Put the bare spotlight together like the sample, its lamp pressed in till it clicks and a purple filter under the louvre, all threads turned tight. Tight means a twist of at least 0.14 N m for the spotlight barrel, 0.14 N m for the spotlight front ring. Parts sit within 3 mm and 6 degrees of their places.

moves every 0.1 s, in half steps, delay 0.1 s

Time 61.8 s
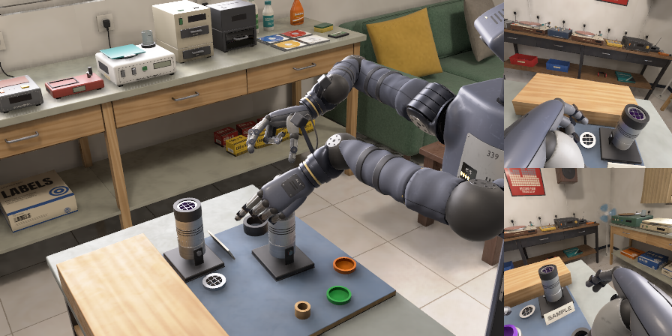C527 R506649552470573438405482526086t515497625i523597626m506597625r490540566l479539559e570635651 L491659500445570544562500578049t515497625i515410626m506456573r490459564l478461558e582622435

L438564460r500500502e490544504
L445574465e489548508
L454582471500500502500r500501501e490552510
L466584477e490552512
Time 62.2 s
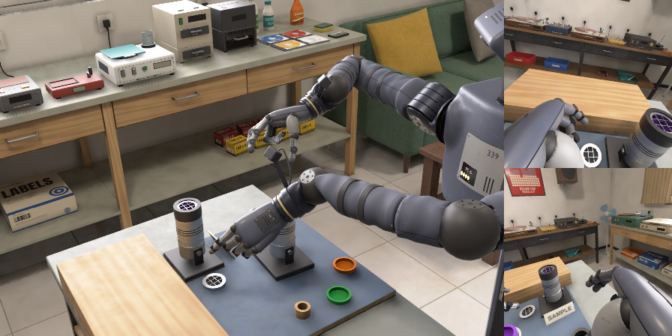C527 R506649552470573438405482526086t515497625i523597626m506597625r490540566l479539559e570634651 L478675492444570545563500578048t515497624i515410626m506456574r490459566l478461559e580632436

L481574485e497544507
L493558493e499536504
L498532498e499518504
hold
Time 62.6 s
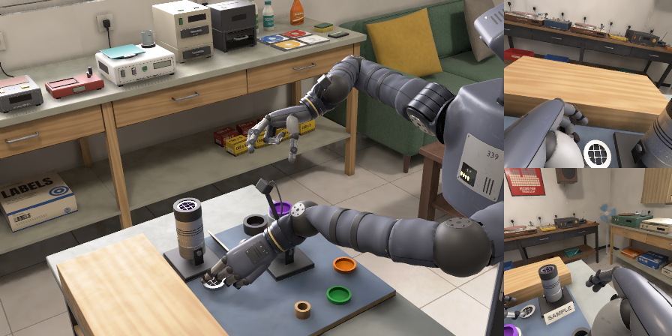C527 R506650552470573438405482526086t515497625i523597626m506597625r490540566l479539559e570635651 L476687489444570545563500578048t515497624i515410626m506456574r490460566l478461559e580639437

hold
hold
L493514505t500497500i500503500
L486526511t500496500i500504500
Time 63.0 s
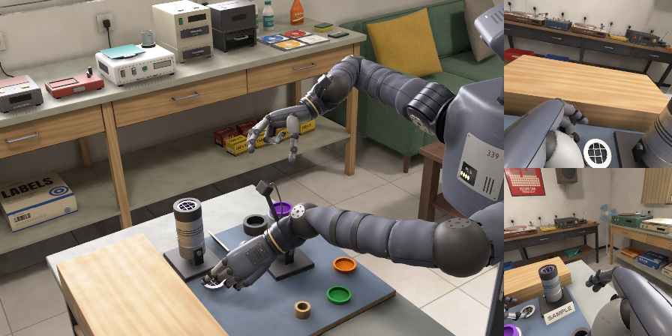C527 R506649552470573438405482526086t515497625i523597626m506597625r490540566l479539559e570635651 L475688490444570545562500578048t515496624i515410626m506456574r490460566l478461559e579640438

L484532513t500496500i500504500
L488532512502498502500
L493528507t501492500i501508500m500500498r500500499l501500499
L498520500500500500500t500498500i500502500m499500500r500500501l501500500
